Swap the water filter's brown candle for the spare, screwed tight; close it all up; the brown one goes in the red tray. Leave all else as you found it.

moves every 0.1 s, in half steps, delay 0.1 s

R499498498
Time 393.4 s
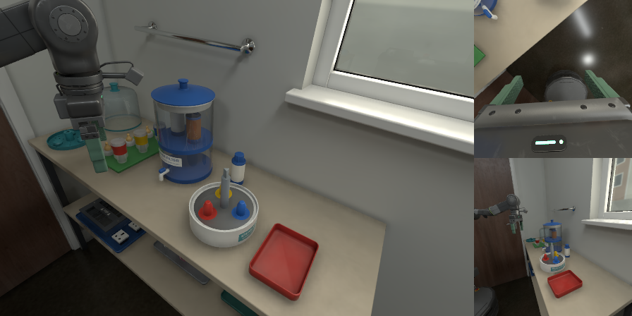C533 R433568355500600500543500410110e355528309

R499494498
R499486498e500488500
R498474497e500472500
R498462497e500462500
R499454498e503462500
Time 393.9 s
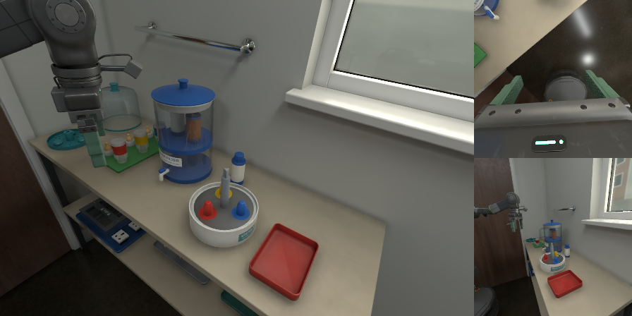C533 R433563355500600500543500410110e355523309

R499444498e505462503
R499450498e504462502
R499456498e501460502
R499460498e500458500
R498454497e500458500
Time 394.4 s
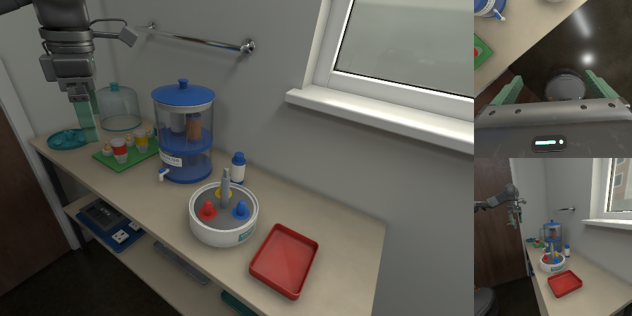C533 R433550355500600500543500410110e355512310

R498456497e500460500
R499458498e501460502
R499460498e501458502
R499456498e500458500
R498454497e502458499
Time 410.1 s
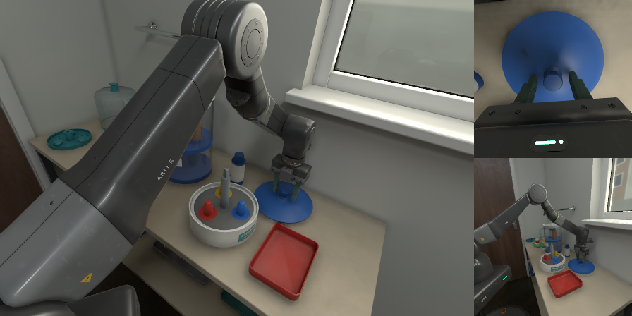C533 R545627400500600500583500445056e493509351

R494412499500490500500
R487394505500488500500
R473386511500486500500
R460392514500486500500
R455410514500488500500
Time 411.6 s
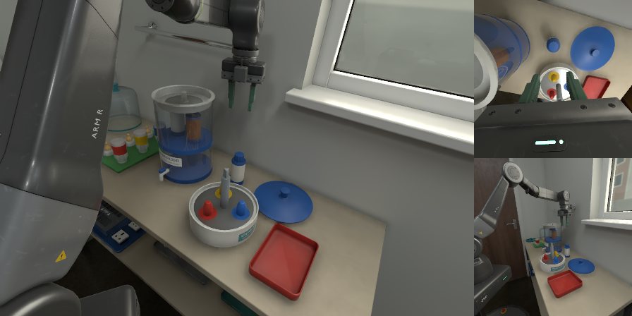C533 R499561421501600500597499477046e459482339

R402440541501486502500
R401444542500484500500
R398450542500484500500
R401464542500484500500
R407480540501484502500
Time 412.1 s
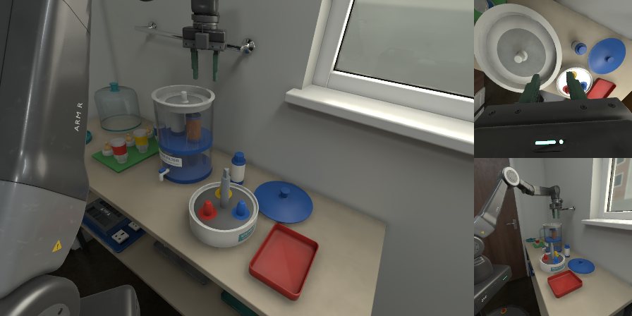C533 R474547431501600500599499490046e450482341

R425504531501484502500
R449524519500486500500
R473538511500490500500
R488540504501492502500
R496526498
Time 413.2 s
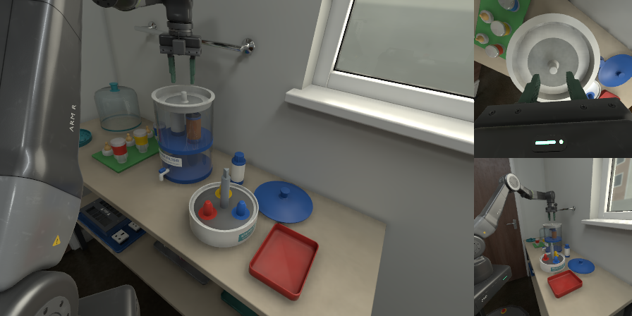C533 R459555438500600501600500504046e442486347

R502542499
R500546500500500500500
R502540499
R502532499
R502518499
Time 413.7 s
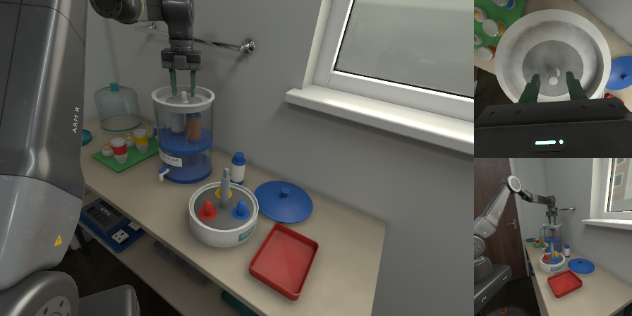C533 R459566439500600500600500504046e443488349

R499506498
hold
hold
R500498497500500500460
R500498497500500500460
R500498497500500500460
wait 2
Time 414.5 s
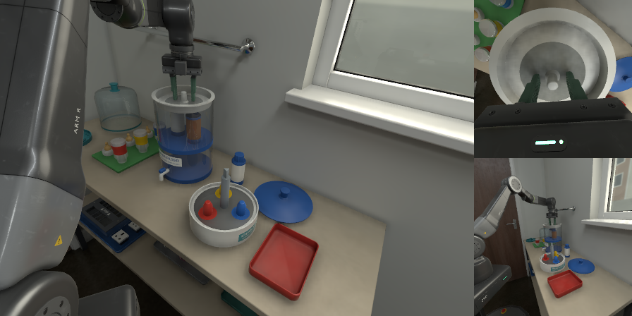C533 R459568439500600500600500504041e443489350

R500498497500500500471
hold
hold
R499494498
R499476498
R499458496
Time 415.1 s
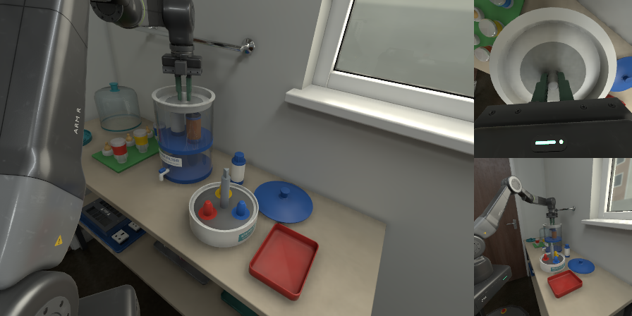C533 R459567439500600499600500504017e443489350

R499458488
R496470478
R487478454502498499500
R481482426
R474482401500498500500
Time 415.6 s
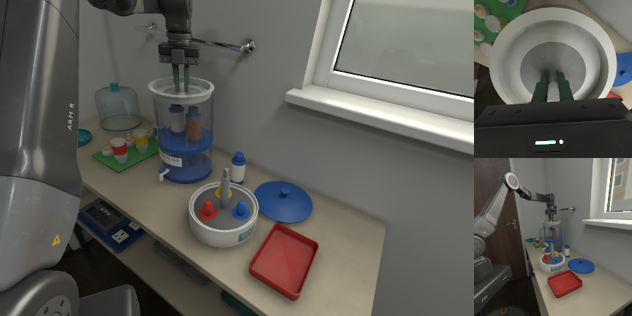C533 R458559432500600500600500504017e441480339

R470484387498496501500
R469484382
R469486382500498500500
R470490384500498500500
R471496388498498501500
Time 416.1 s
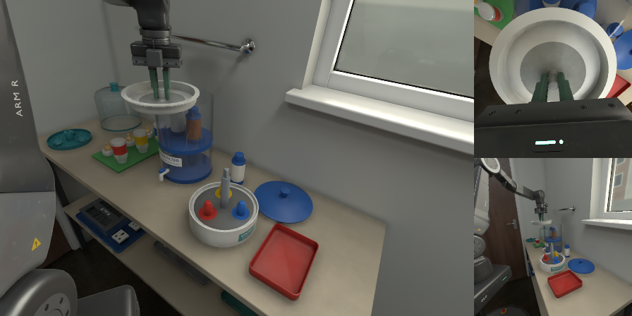C533 R450556405500600501600500506017e439468317

R476514407498498501500
R483536432
R490566457498496501500
R496592475
R499610488500498500500
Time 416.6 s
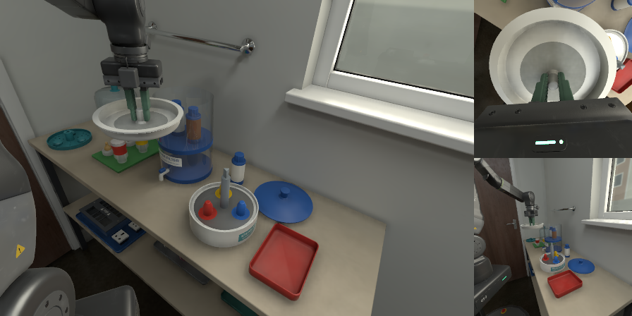C533 R444566382500600500600500509017e439463303

R499616496502498499500
R500618500500496500500
R502620499
R502620499500498500500
R500618497502498499500
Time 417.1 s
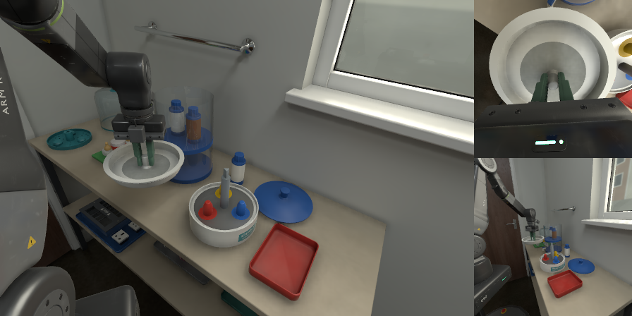C533 R444599381500600499599500511017e436472324

R500612497
R500604497501498502500
R502582499
R502556499500498500500
R500526497
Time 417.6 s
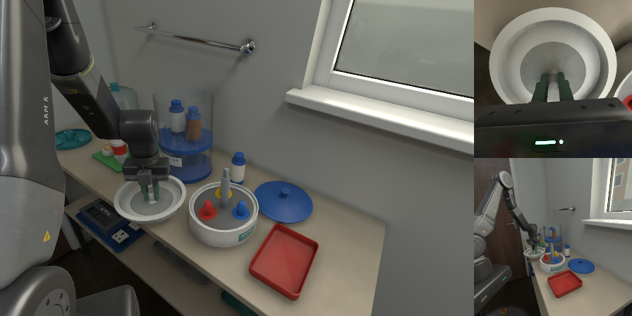C533 R444627381500600500599500513017e433485344

hold
hold
R500498500
hold
hold
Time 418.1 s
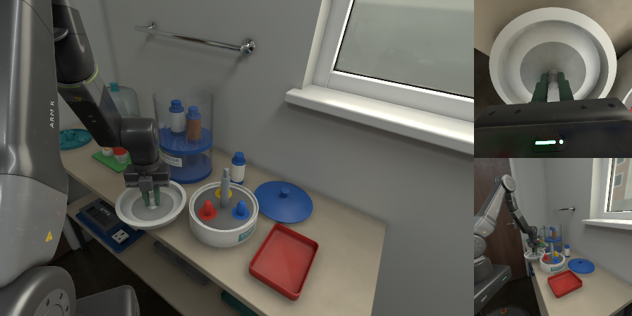C533 R444629381500600500599500514017e433486345

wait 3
R503512500
R503526500
R501530502503500500500
R500524500
R500514497500500500500
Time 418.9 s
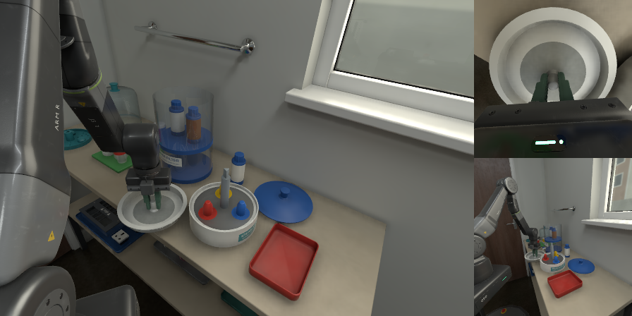C533 R444634382500600501599500514017e432490350

hold
hold
R500502497500500500529
hold
hold
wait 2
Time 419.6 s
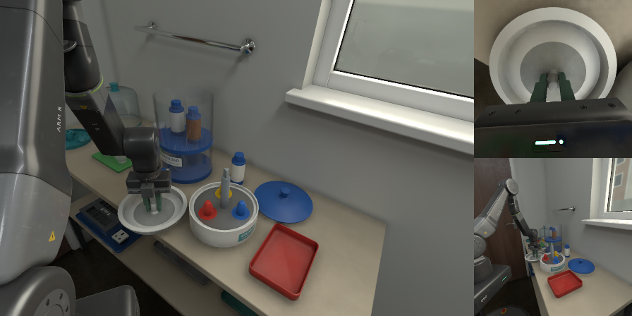C533 R444635382500600500599500514042e432490350

hold
hold
hold
R502474499500512500504
R502446499500526500500
R500416497500540500500
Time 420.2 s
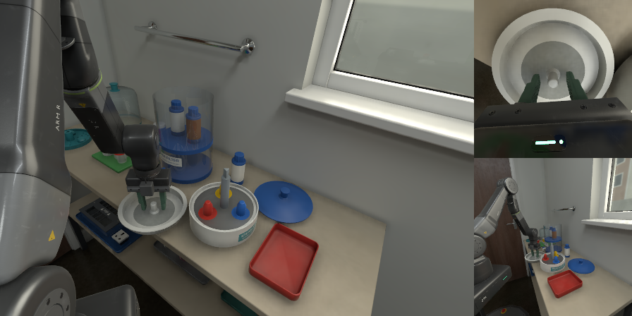C533 R444630382500600500600500504046e433486346

R499398498500550500500
R500386500500556500500
R502382499500558500500
R502380499500558500500
R501380502500558500500
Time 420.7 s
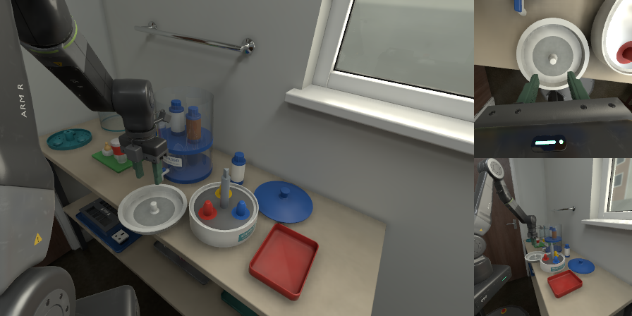C533 R444599382500600501589500454050e436470321

R505382506498560501500
R510386515498564501500
R517392535500568500500
R525400554500572500500
R535418574500572500500
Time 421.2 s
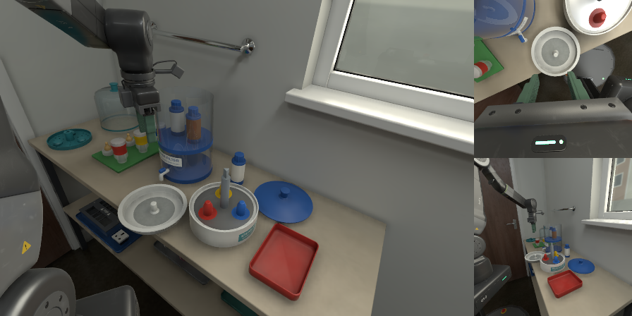C533 R448569389500600500546500411050e439465308

R542438589500570500500
R546456598500566500500
R549466601500562500500
R551474605500560500500
R550482603502562499500
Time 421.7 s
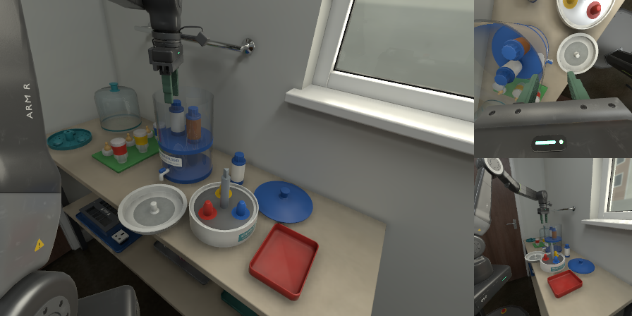C533 R460556416500600499486499401050e443473328

R543492594502560499500
R536502579503556500500
R524516550503544500500
R513522526500528500500
R503514508500514500500
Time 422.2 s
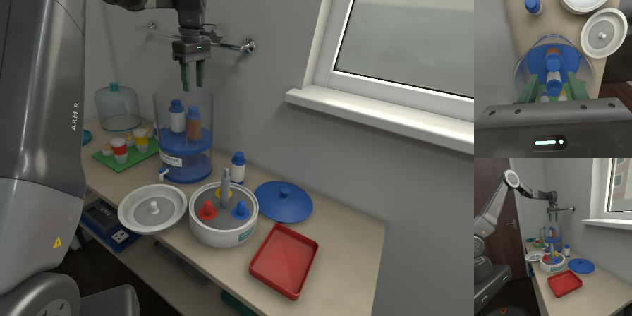C533 R468558434500600500444499417050e446485345

hold
hold
hold
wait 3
R498498497
hold
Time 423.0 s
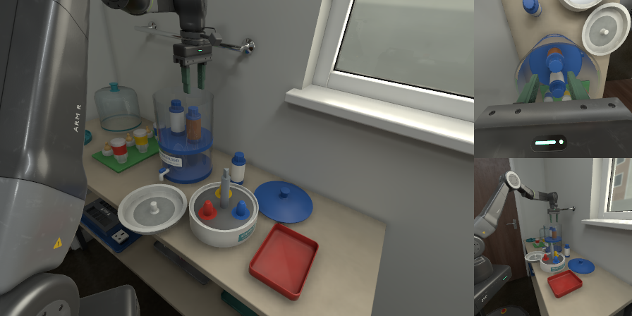C533 R468559434500600500442500418050e446485345

hold
R500498497
hold
R499512496
R497538492
R495558491
R495564494502500499500
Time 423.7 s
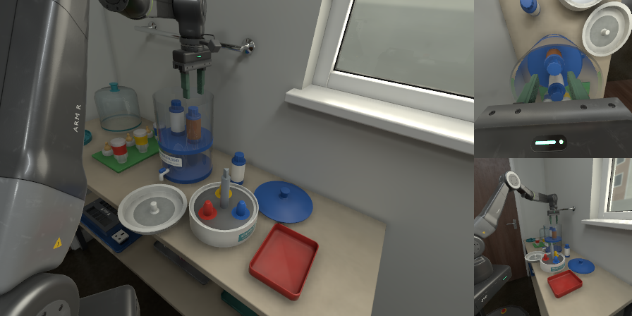C533 R468564433500600500442500418050e446485345

R496558495
R499548496
R500532497
R500514497
hold
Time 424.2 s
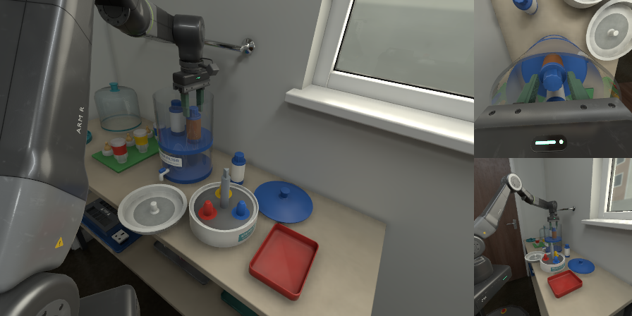C533 R467577433500600500442500418050e446487348

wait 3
R499498498500500500460
R500500497500500500460
R500500497500500500460
R500498497500500500460
R499498498500500500490
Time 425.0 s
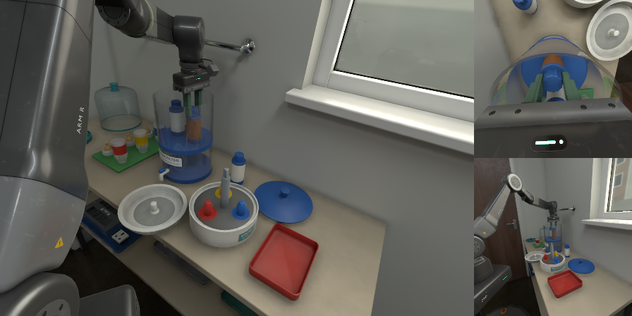C533 R467577433500600500442500418032e446487348

R499498498500500500490
R499498498500480500490
R499498498500444500500
R499498498500414500500
R499498498500398500500
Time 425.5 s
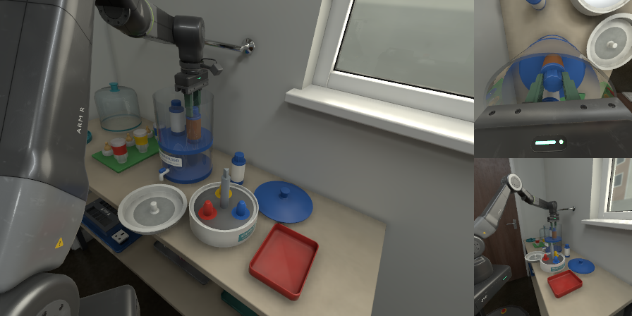C533 R467577433500600500475500403031e446487348

R499498498500394500500
R499498498500394500500
R499498498500392500500
R499498498500392500500
R499498498500394500500
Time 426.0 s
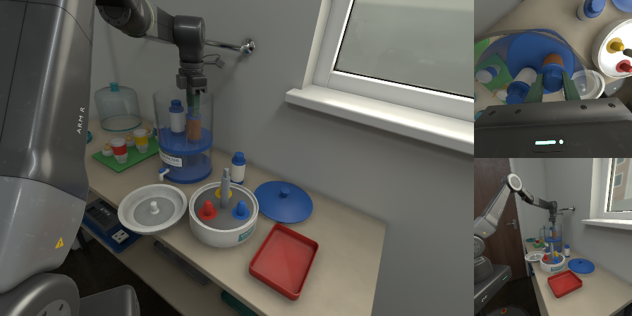C533 R467577433500600500568500427031e446487348

R499498498500394500500
R499498498500392500500
R499498498500392500500
R499498498500394500500
R499498498502394499500
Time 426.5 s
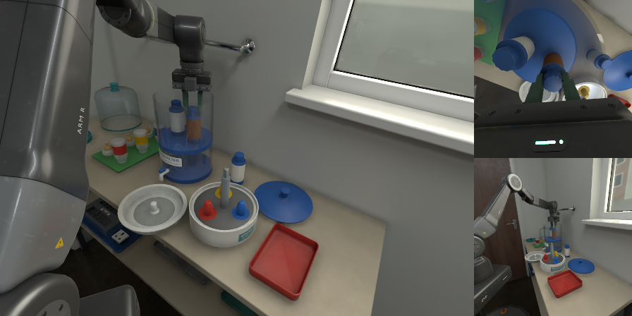C533 R467577433499600500600501508031e446487348

R499498498502392499500
R499498498502392499500
R499498498502394499500
R499498498502394499500
R499498498502400499500
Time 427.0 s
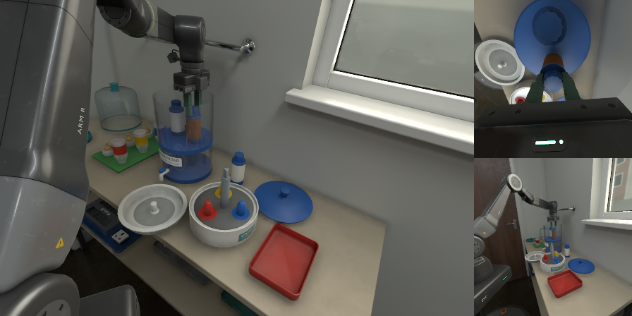C533 R467577433499600500538500593031e446487348

R499498498502412499500
R499498498502438499500
R499498498502472499500
hold
hold
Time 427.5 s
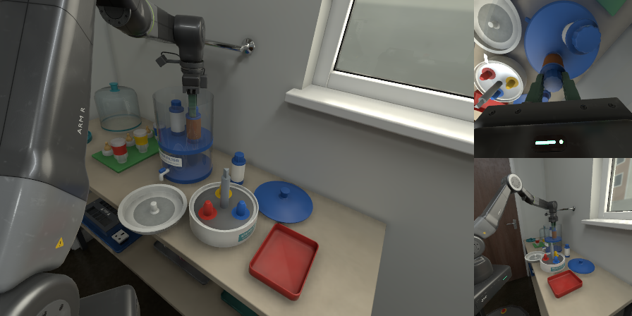C533 R467577433500600500492500600031e446487348

R499498498502500499516
hold
hold
hold
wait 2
R502498499501506502500
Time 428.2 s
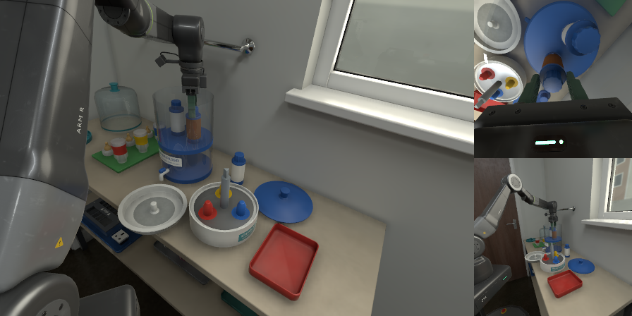C533 R467577433500600500492500600047e446487348

R502500499501538502500
R500500497500572500500
R499498496500594500500
R500498497500602500500
R500498497500606500500
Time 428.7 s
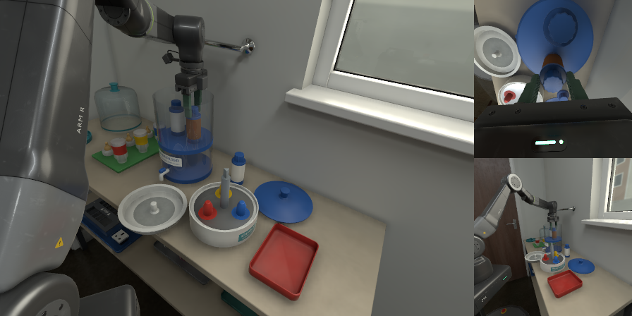C533 R467577433500600500555500583047e446487348

R499498498500606500500
R499498498500606500500
R500498497500608500500
R500498497501608502500
R500498497501606502500
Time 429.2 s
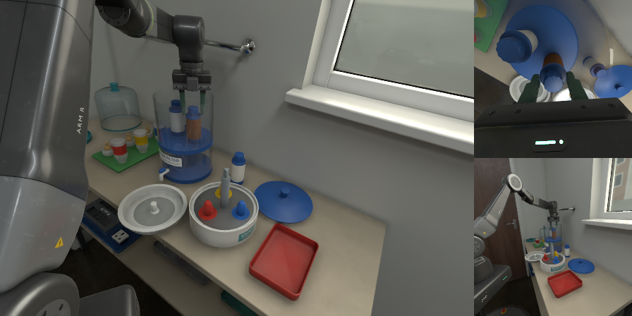C533 R467577433500600500600500498047e446487348

R500498497500606500500
R499500498500606500500
R499500498500606500500
R500498497500608500500
R500498497501608502500
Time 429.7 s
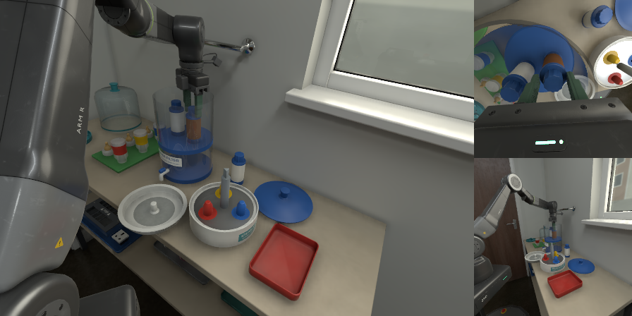C533 R467577433500600500552500414047e446487348

R499498498501606502500
R500498497500606500500
R500498497500604500500
R499498498500594500500
R499498498500578500500
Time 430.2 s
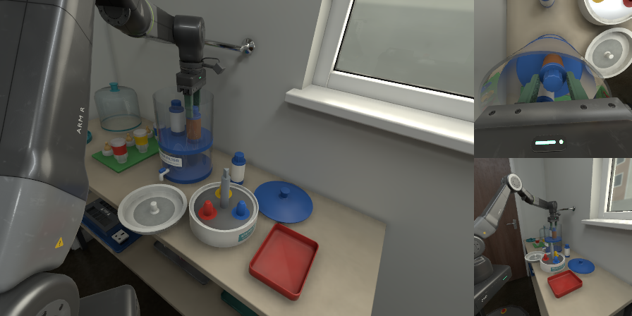C533 R467577433500600500459500409047e446487348

R499498498500544500500
R500498497
R500498497500502500500
hold
hold
R500498497502500499460
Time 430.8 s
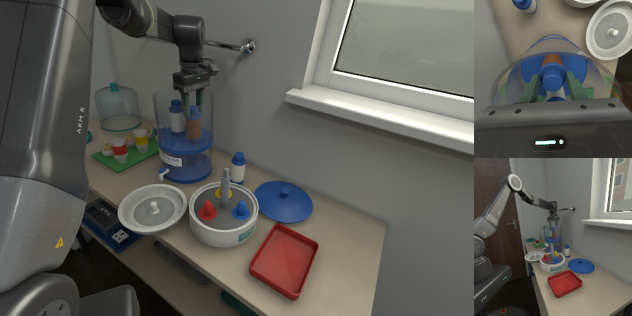C533 R467577433500600500442500419047e446487348

R500498497502500499460
R499498498501500502460
R499500498501500502460
R500500497500500500490
R500500497500500500490
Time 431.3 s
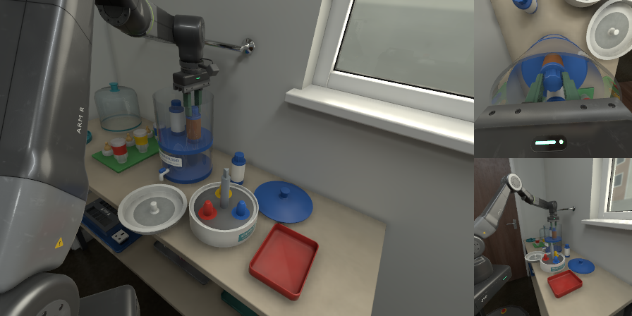C533 R467577433500600500442500419031e446487348

R500500497500494500490
R499500498500462500500
R499500498500428500500
R499500498500406500500
R500500497500396500500
R500500497500394500500
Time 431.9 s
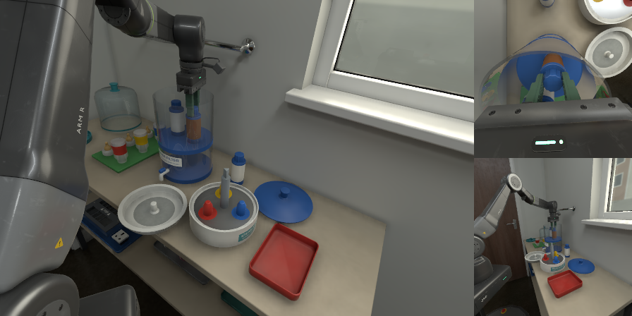C533 R467577433500600500484500401031e446487348

R500500497502394499500
R500500497502392499500
R499500498502392499500
R499500498502394499500
R499500498502394499500
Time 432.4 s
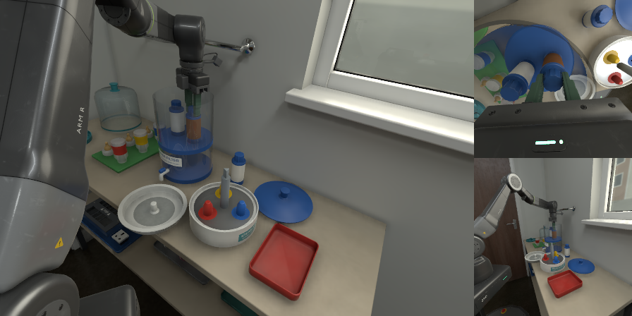C533 R467577433500600500581500442031e446487348

R499500498502392499500
R499500498502392499500
R499500498502394499500
R499500498502394499500
R499500498502392499500
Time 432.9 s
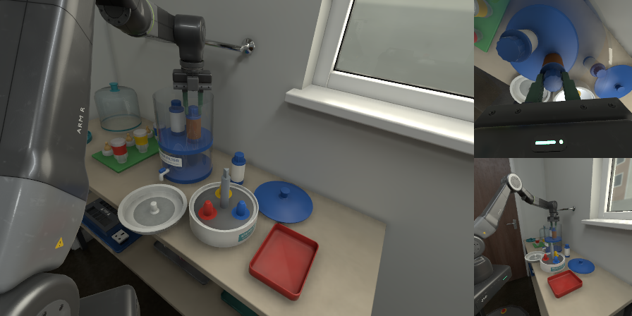C533 R467577433499600500596500528031e446487348

R499500498502392499500
R499500498502394499500
R499500498502396499500
R499500498502406499500
R499500498502422499500
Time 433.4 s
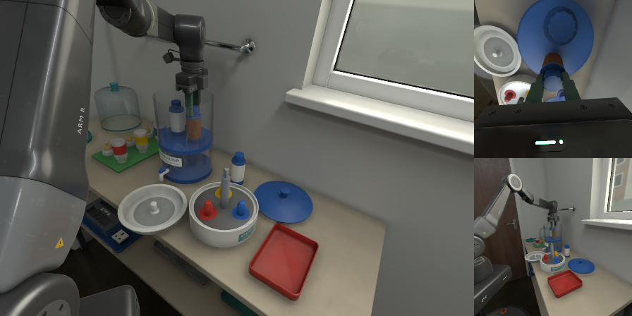C533 R467577433500600500520500598031e446487348

R499500498502454499500
hold
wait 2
R499500498503500500516
hold
hold
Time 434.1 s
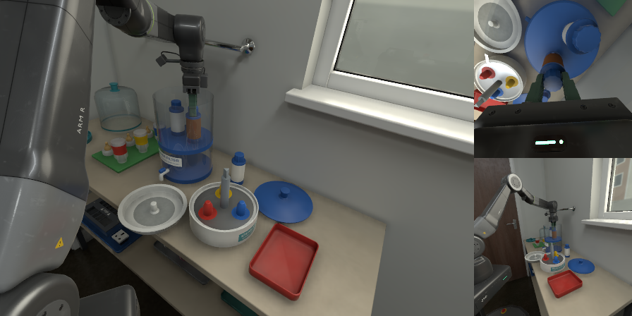C533 R467577433500600500491500600031e446487348

hold
hold
hold
R500498497500522500500
R500500497500556500500
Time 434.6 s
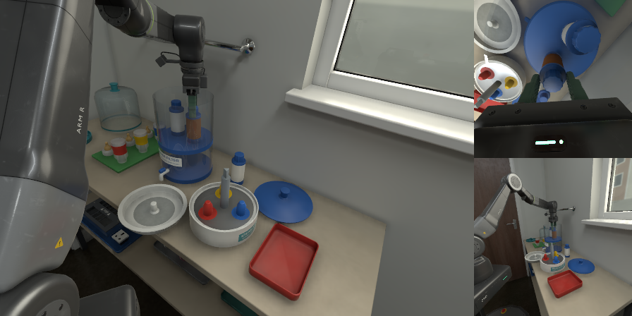C533 R467577433500600501494499600047e446487348

R499500498500584500500
R499498498500600500500
R500498497500606500500
R500498497500606500500
R500498497501606502500
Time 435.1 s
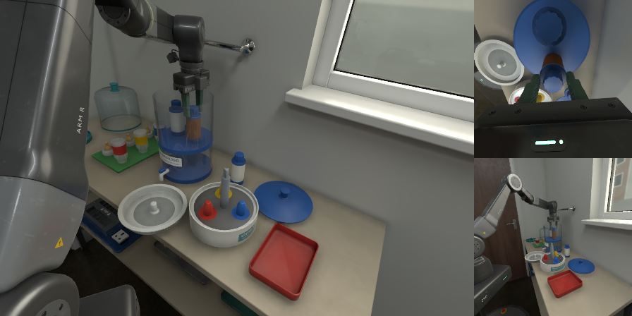C533 R467577433500600500563500577047e446487348

R499498498501606502500
R500498497500608500500
R500498497500608500500
R499498498500606500500
R499498498501606502500
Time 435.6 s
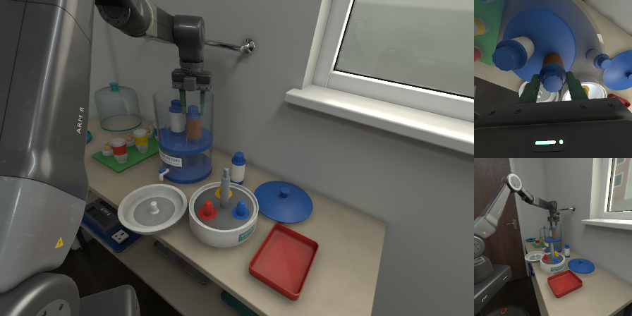C533 R467577433500600501598500478047e446487348

R500498497501606502500
R500498497500606500500
R500498497500606500500
R499498498501608502500
R500498497501608502500
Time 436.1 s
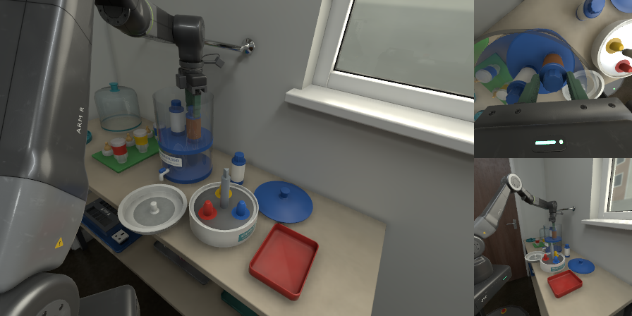C533 R467577433500600500534500406047e446487348

R500498497500606500500
R499498498500598500500
R499498498501586502500
R500498497501562502500
R500498497500530500500
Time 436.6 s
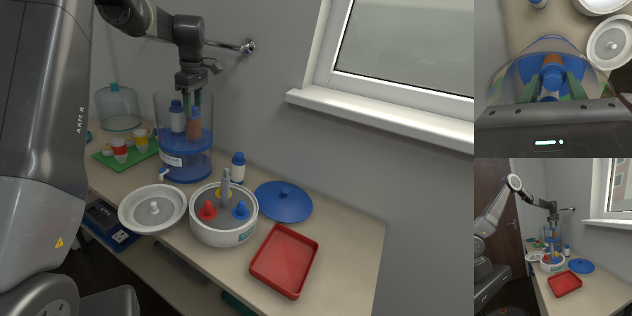C533 R467577433500600501448500415047e446487347

hold
hold
hold
R500498497500498500460
R500498497500500500460
R499498498500500500460
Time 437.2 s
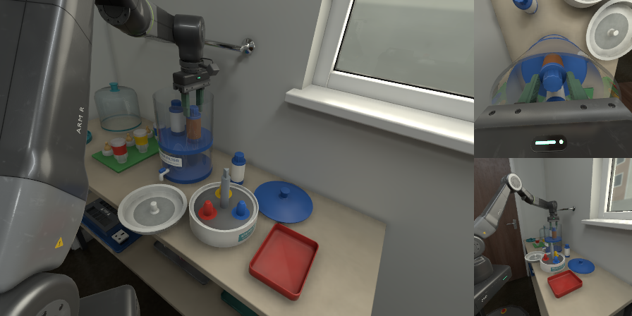C533 R467577433500600500442500419047e446487348

hold
R500500497500500500467
hold
R500500497500480500500
R500500497500444500500
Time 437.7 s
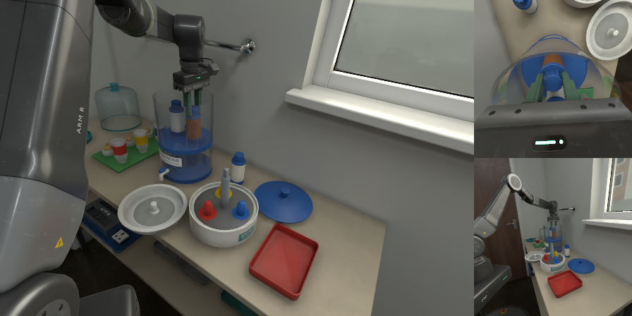C533 R467577433500600500447500415031e446487348

R500500497500416500500
R500500497500400500500
R500500497500394500500
R502500499500394500500
R500500500500394500500
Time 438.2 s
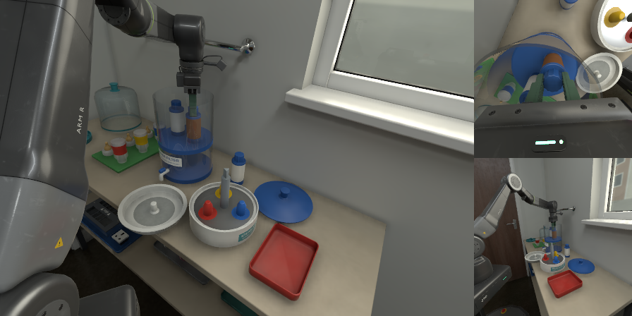C533 R467577433500600500534500406031e446487348

R499500498500392500500
R499500498500392500500
R502500499500392500500
R502500499502394499500
R502500499502394499500
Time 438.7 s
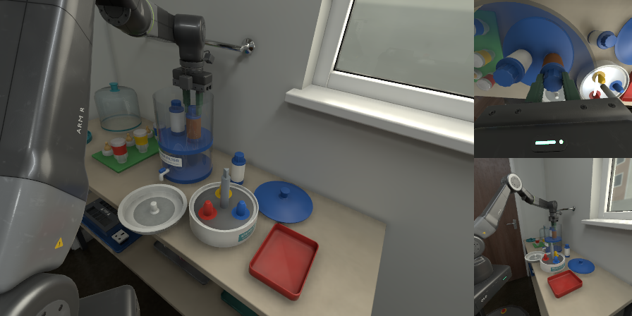C533 R467577433500600500598500478031e446487348

R500500500502392499500
R500500500502392499500
R500500500502394499500
R499500498502394499500
R499500498502392499500
